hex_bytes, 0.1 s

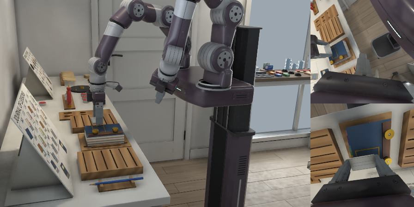R -228 467 1333, -1 100 0, 30 1 -96, 71. L 25 354 1252, -18 85 49, 89 35 -28, 0. Base. Camera 1426, 1 28 96, 100 -3 0

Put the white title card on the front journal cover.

8018468308008008006AF800800800800800800FF4800800800
